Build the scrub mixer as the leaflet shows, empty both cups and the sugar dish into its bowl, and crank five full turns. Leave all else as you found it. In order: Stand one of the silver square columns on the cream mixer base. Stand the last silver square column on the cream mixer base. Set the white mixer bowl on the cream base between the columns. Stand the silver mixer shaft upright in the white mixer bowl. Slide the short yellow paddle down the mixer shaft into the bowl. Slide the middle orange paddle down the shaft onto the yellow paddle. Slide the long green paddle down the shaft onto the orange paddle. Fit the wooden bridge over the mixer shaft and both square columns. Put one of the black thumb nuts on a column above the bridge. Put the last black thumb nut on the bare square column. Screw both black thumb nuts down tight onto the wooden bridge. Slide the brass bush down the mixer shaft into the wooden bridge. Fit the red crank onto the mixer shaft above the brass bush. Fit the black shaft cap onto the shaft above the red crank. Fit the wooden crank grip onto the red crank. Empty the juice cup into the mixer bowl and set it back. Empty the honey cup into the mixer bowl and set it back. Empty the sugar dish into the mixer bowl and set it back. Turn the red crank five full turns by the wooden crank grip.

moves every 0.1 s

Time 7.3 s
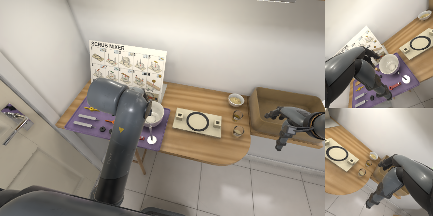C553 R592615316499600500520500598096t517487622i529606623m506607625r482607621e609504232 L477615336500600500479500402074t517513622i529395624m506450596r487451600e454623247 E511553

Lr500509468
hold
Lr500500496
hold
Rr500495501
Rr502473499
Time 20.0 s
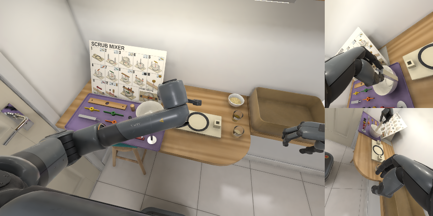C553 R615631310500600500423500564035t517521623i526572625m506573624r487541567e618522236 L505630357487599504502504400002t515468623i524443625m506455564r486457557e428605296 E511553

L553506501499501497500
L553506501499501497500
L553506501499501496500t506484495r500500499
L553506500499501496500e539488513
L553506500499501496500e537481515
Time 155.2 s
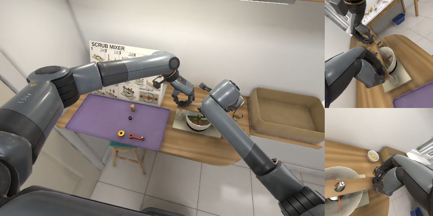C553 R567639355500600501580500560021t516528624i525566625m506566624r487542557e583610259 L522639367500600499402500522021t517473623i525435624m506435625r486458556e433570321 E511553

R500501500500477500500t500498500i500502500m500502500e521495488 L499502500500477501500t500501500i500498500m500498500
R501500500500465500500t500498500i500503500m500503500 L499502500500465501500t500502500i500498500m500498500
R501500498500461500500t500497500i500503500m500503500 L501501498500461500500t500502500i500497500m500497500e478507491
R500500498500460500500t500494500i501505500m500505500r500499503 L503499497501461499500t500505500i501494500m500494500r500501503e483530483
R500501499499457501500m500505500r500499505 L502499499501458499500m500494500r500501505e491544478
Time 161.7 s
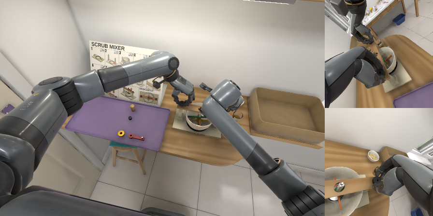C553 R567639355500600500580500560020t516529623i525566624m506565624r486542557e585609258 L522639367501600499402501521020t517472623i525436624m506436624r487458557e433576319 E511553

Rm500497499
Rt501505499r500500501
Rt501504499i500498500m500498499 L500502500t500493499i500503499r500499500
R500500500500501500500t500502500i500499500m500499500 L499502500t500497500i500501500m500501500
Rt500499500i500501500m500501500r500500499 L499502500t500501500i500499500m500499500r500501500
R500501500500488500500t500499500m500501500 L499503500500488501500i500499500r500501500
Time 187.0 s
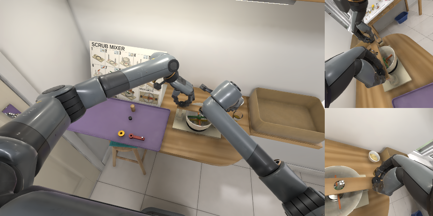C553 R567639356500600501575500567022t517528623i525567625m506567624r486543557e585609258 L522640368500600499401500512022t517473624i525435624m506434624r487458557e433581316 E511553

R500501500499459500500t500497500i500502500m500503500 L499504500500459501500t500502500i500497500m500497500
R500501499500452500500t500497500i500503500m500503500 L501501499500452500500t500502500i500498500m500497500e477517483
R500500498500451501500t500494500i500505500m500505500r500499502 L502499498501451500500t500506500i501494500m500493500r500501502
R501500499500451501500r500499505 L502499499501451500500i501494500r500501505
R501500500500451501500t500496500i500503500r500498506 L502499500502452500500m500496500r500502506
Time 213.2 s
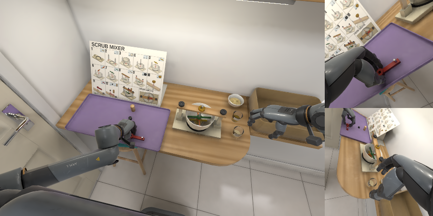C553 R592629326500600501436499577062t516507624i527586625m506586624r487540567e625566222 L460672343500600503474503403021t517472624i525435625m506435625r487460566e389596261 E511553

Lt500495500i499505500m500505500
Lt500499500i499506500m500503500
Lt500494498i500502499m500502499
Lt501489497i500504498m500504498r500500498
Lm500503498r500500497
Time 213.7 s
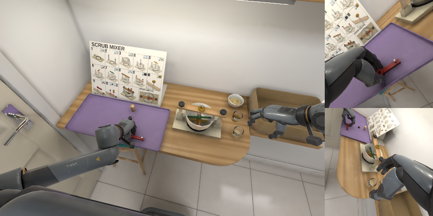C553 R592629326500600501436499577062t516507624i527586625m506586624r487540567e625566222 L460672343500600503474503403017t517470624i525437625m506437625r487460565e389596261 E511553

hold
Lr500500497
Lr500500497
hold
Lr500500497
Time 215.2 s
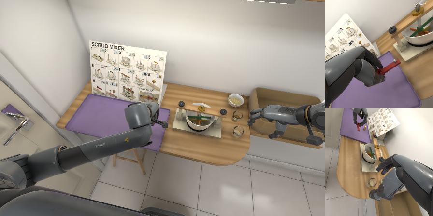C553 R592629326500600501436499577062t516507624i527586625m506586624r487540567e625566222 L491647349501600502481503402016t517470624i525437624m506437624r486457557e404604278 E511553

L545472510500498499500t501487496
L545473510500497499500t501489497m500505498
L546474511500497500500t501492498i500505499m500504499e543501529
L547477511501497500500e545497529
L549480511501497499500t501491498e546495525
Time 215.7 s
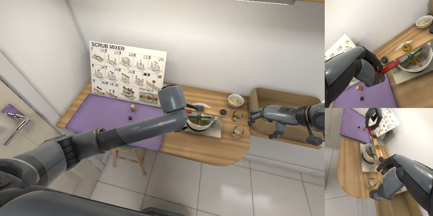C553 R592629326500600501436499577062t516507624i527586625m506586624r487540567e625566222 L516633355502600503486503401016t517470623i525437625m506437625r486457556e428606293 E511553

L549483511500497499500t501490497m500506497
L550486511500498499500t502488497i499506498
L551492512501498499500i499507498
L547498511501497499500e542483516
L531505507t501487496e523483515
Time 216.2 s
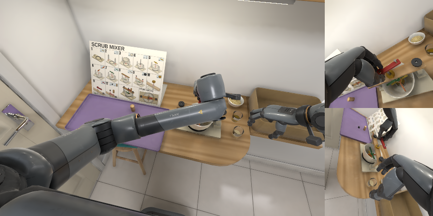C553 R592629326500600501436499577062t516507624i527586625m506586624r487540567e624566222 L543629361503600502491502400016t517470623i525437625m506437624r486457556e453600303 E511553

L513510504m500505498e507491507
L501508502
L498503500
hold
hold
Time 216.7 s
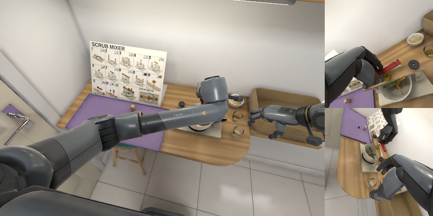C553 R592629326500600501436499577062t516507624i527586625m506586624r487540567e625566222 L545632361503600503491503400016t517469623i525437625m506437624r486457556e456598305 E511553

hold
L500501500500499499500
L499502499501498499500
L498502499502498498500
L499503499503498498500
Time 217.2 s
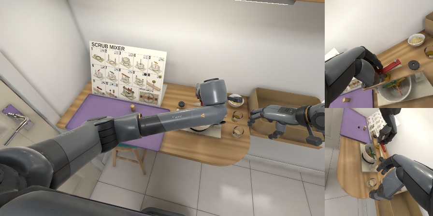C553 R592629326500600501436499577062t516507624i527586625m506586624r487540567e625566222 L544633361505600505493505400016t517469623i525437625m506437624r486457556e455599304 E511553

L500504500502498498500
L500505500501499498500
L499505500
L499505500
L499505500
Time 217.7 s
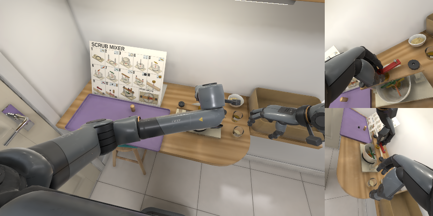C553 R592629326500600501436499577062t516507624i527586625m506586624r487540567e624566222 L544636361507600506495506400016t517469623i525437625m506437624r486457556e454600303 E511553

L500505499
L500505500
L500505500
L500505500t502490497i500506498
L500505500t501492498i500505498m500504499
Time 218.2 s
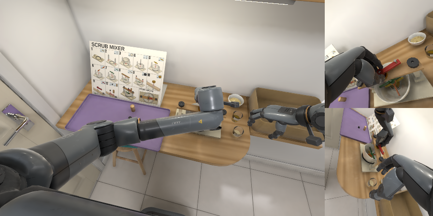C553 R592629326500600501436499577062t516507624i527586625m506586624r487540567e624566222 L544639361507600506495506400016t517470623i525437624m506437624r486457556e454601302 E511553

L500505500
L500505499
L500504499t501491498i500505499
L500504500
L500499500t501489497i500506498m500505498
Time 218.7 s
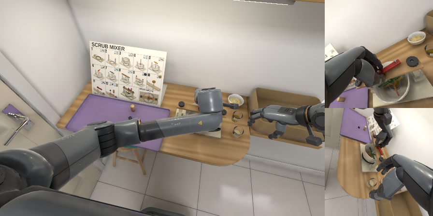C552 R592629326500600501436499577062t516507624i527586625m506586624r487540567e625566222 L545640361507600506495507400016t517470623i525437625m506437624r486457556e455602302 E511553

hold
hold
hold
hold
hold
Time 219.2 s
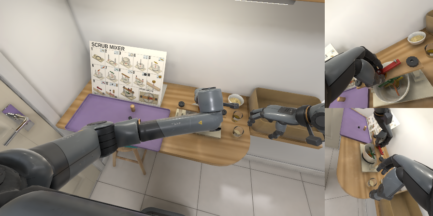C553 R592629326500600501436499577062t516507624i527586625m506586624r487540567e624566222 L544640361507600506495506400016t517470623i525437624m506437624r486457556e454602302 E511553

hold
L499500500t501494498i500503499m500503499
Lt500499500i500501500m500501500
Lt500501500i500499500m500499500
Lt500501500i500498500m500498500
Lt500502500i500498500m500497500
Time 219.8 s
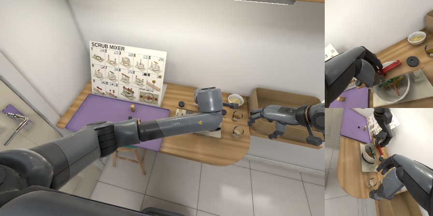C553 R592629326500600501436499577062t516507624i527586625m506586624r487540567e624566222 L544640361507600506495506400020t517472623i525435624m506435624r486457556e454602302 E511553

Lt500502500i500497500m500497500
Lt500503500i500497500m500497500
L500500500
Lt500502500r500501504
Lm500499500r500501505
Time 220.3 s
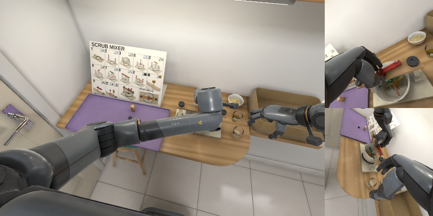C553 R592629326500600501436499577062t516507624i527586625m506586624r487540567e624566222 L544640361507600506495506400026t517475623i525432624m506432624r486458557e454602302 E511553

L500495500t500503500i500497500m500497500r500501505
L500484500r500501505
L492477500500502501500t500499500i500501500m500501500r500501505
L475478502500507501500r500501505
L458485504500512501500
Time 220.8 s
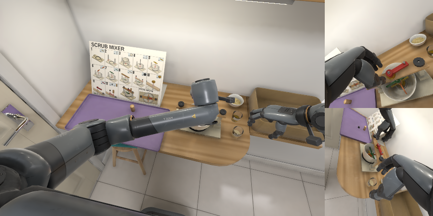C553 R592629326500600501436499577062t516507624i527586625m506586624r487540567e624566222 L539632362507600506490507401028t517475623i526431624m506431624r487459566e449601303 E511553

L449497504500515501500e443499497
L446506504500516501500e440496493
L446510505499515501500e442493488
L448513504499515502500
L449516504500515502500
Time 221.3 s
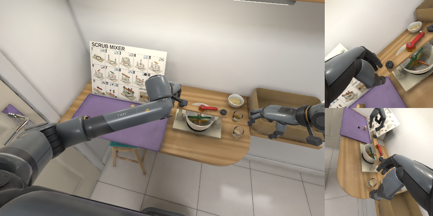C553 R592629326500600501436499577062t516507624i527586625m506586624r487540567e625566222 L509635364506600505459507409026t517475623i525432624m506432624r487460567e418598298 E511553

L450519504500515501500
L450522505499515501500
L450524505499515501500
L451524504500514501500
L452524504500514501500
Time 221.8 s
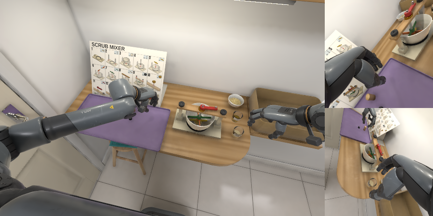C553 R592629326500600501436499577062t516507624i527586625m506586624r487540567e625566222 L482647367505600504435506424026t517475623i525432624m506432624r487460567e397588290 E511553

L452525504499514502500
L451525504499515502500
L451524504499515501500
L458522503500512501500e493475507
L475518502500507500500e498489504
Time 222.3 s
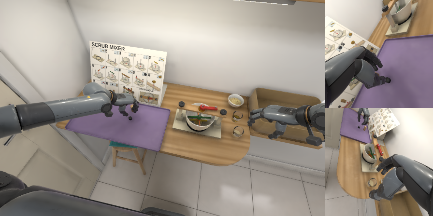C553 R592629326500600501436499577062t516507624i527586625m506586624r487540567e625566222 L458660369503600503419505442026t517475623i525432624m506432624r487460567e389573290 E511553

L490512500500503500500e502501503
L498506499e501502500
Le501500501
hold
hold
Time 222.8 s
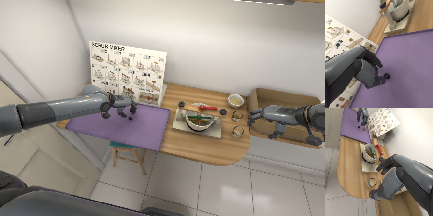C553 R592629326500600501436499577062t516507624i527586625m506586624r487540567e624566222 L456662370503600503418505443026t517475623i525432624m506432624r487460567e389573291 E511553

L501509500
L502517500
L501519500
L500517501
L500514500
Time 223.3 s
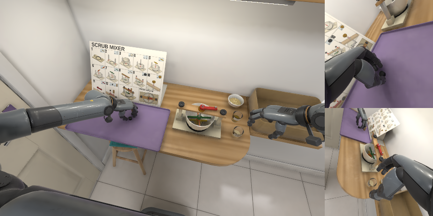C553 R592629326500600501436499577062t516507624i527586625m506586624r487540567e624566222 L456671370503600503418505443026t517475623i525432624m506432624r487460567e392578292 E511553

L500509500
hold
L500501500
Lt500496500i500504500m500504500
hold
Lt500496500i500504500m500505500
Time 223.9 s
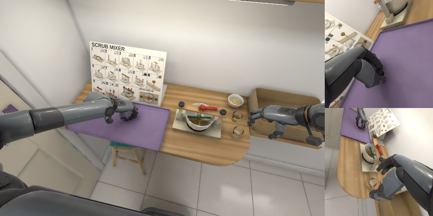C553 R592629326500600501436499577062t516507624i527586625m506586624r487540567e624566222 L457672370503600503418505443021t517473624i525435624m506435624r487460567e393579292 E511553

Lt500496500i500504500m500505500
Lt500495500i500504500m500505500
L500501500t500495500i500504500m500505500
Lt500495500i500504500m500505500
Lt500499500i500504500m500501500
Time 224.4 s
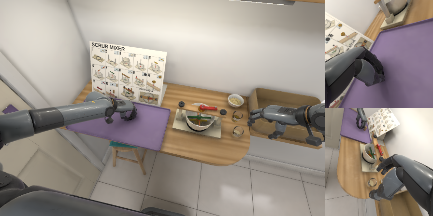C553 R592629326500600501436499577062t516507624i527586625m506586624r487540567e624567222 L457672370503600503418505443012t517469624i525440625m506441625r487460567e393579292 E511553

Lt500496499i500501500m500501499
Lt501491497i500502499m500503498r500500498
Lt501486496i500504498m500506497r500500497
Lt501486496i500506498
Lm500507497r500500497
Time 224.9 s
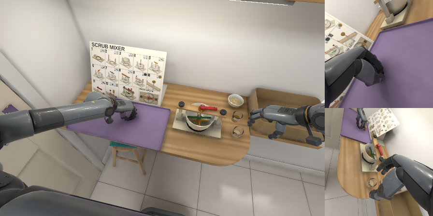C553 R592629326500600501436499577062t516507624i527586625m506586624r487540567e625566222 L457672370503600503418505443010t517467623i525441624m506441624r487460564e393579292 E511553

Lr500500497
Lr500500497
Lr500500497
hold
L500495500r500499497
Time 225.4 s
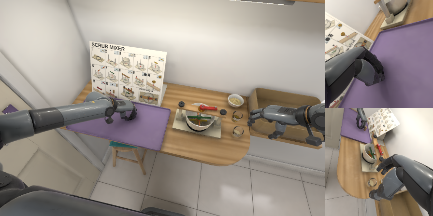C553 R592629326500600501436499577062t516507624i527586625m506586624r487540567e624566222 L457672370503600503418505443010t517467623i525441625m506441624r487460560e393579292 E511553

L500484500
L505472500
L515463499500499500500t502487496r500499498
L527462498
L537469497500498501500
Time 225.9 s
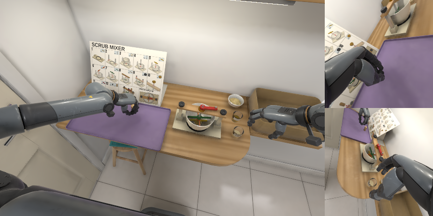C553 R592629326500600501436499577062t516507624i527586625m506586624r487540567e625567222 L463657369503600503418505442009t517467623i525441625m506441624r487458557e390574291 E511553

L544475497499497500500
L545477496499497500500
L545477497500498500500
L545477496501498500500
L545477495500498499500
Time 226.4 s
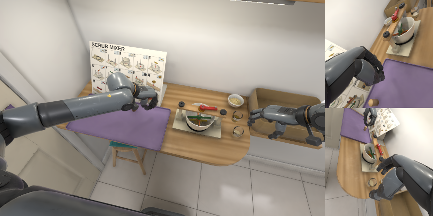C553 R592629326500600501436499577062t516507624i527586625m506586624r487540567e625566222 L487644367503600503421504438009t517467623i525441625m506441624r487458556e397580296 E511553

L545477496500498499500
L546478497500498500500e526508519
L546480497500497500500e529506520
L547483496500497500500
L548488495500497500500
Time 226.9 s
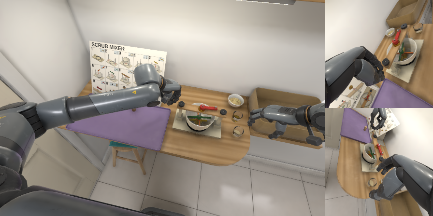C553 R592629326500600501436499577062t516507624i527586625m506586624r487540567e625566222 L509633365503600502424504435009t517467623i525441625m506441624r487458556e412585306 E511553

L549492495
L550493496501498500500
L550494496500497500500
L549496496500497500500
L538500496
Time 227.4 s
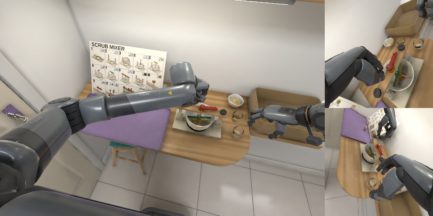C553 R592629326500600501436499577062t516507624i527586625m506586624r487540567e624566222 L539629362502600501428503431009t517467623i525441625m506441624r487458556e435588313 E511553

L520507497501499499500
L506509499
hold
L499501500500500500500i499507498r500499500
hold
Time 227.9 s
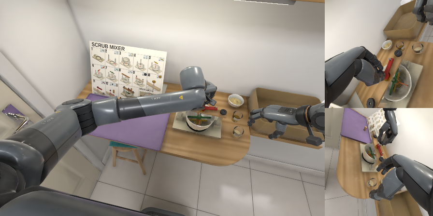C553 R592629326500600501436499577062t516507624i527586625m506586624r487540567e625566222 L545632361503600502429503430009t517467623i525441625m506442624r486458556e441590312 E511553

hold
hold
hold
L499499500
hold
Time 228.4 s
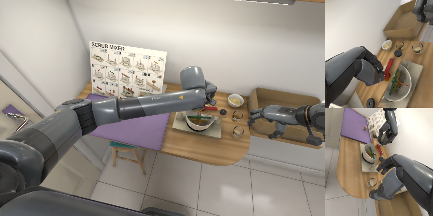C553 R592629326500600501436499577062t516507624i527586625m506586624r487540567e625566222 L545632361503600502428503430009t517467623i525441625m506442624r486457556e441590312 E511553

hold
hold
hold
L500501500499500501500
L500502501
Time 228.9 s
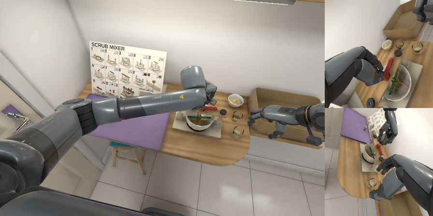C553 R592629326500600501436499577062t516507624i527586625m506586624r487540567e625566222 L545632361502600501428502430009t517467623i525441625m506442624r486457556e441590313 E511553

L500503501499499501500
L499504500499499502500
L499504500t501488497i499507497m500506498
L500504500500500500500e499498501
L500505500
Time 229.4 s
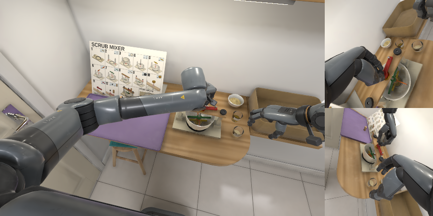C553 R592629326500600501436499577062t516507624i527586625m506586624r487540567e624566222 L544635362500600500429500430009t517468624i525441624m506442625r486457556e442589313 E511553

L500504500
L500503499
L500502500
hold
hold
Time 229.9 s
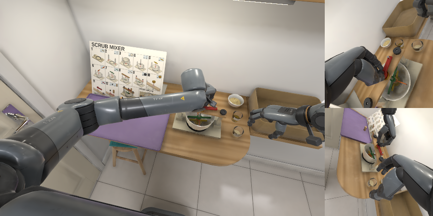C553 R592629326500600501436499577062t516507624i527586625m506586624r487540567e624566222 L545636362501600500429500430009t516467624i525441624m506442625r486457556e442590313 E511553

L499503500t502484495i499508498m500507497
L499505500t503474489i499513495m500512494r500501501
L499507500t504468485i499516493m500515492
L499509500t504468486i499517493m500516493
L499511500r500499499
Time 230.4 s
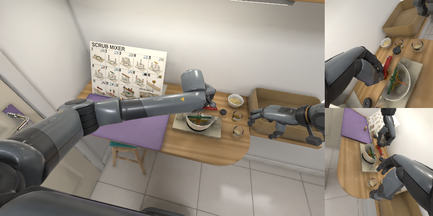C552 R592629326500600501436499577062t516507624i527586625m506586624r487540567e625566223 L545636362501600501429501430008t516466623i525442624m506442624r487458557e442590313 E511553

L499512500m500516492
Lt505468486
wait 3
L499509500
L499506500
L499503500
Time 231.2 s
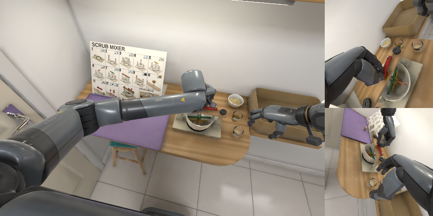C552 R592629326500600501436499577062t516507624i527586625m506586624r487540567e625566223 L545636362501600501429501430007t516466623i524442624m506443624r486457556e442590313 E511553

L499501500
L499501500
L499501500
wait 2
Lt504475490i499512495m500512494
Lt501491498i500504499m500504499
Lt500501500i500499500m500499500
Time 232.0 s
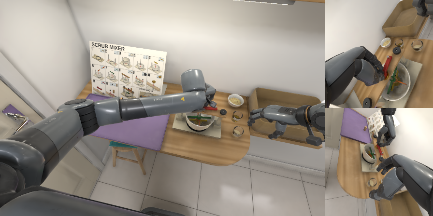C553 R592629326500600501436499577062t516507624i527586625m506586624r487540567e624566222 L545636362501600500429501430009t516467624i525441624m506442625r486457556e442590313 E511553

Lt500501500i500499500m500499500
Lt500501500i500498500m500498500
Lt500502500i500498500m500498500
Lt500505500i501494500m500493500r500501502
Lt501506500i501492500m500492500r500501505
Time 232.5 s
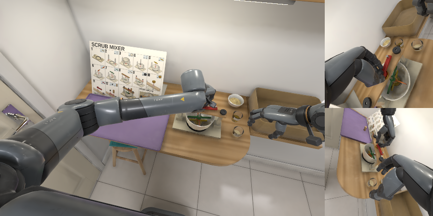C553 R592629326500600501436499577062t516507624i527586625m506586624r487540567e624566222 L545637361501600500429500430019t516472624i525436624m506436625r486457557e442590312 E511553

Lt501503500i501495500m500492500r500501505
L500499500i500499500m500498500r500501505
L500497500t500501500i500499500m500499500r500501505
L499488500r500501504
L495479501t500502500i500497500m500498500r500501503
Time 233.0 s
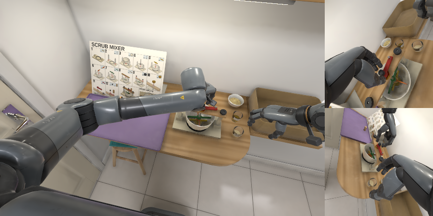C553 R592629326500600501436499577062t516507624i527586625m506586624r487540567e624566222 L544633361501600500429500430026t517475624i525432624m506432625r487459565e441589313 E511553

L480479505t500503500i500497500m500497500
L463486509500499500500
L453497511500498499500r500500501
L450507512e460497491
L450512513500499500500e461496489
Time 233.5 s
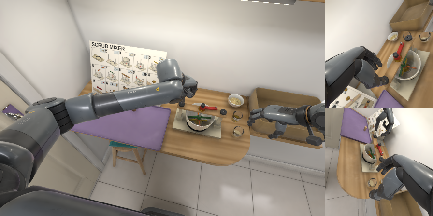C553 R592629326500600501436499577062t516507624i527586625m506586624r487540567e625566222 L523630367502600501430502428032t517477624i526429624m506429625r487460567e425587311 E511553

L451513513e464495487
L452515512501498500500
L452516511
L452518511500499500500
L452519512500498500500
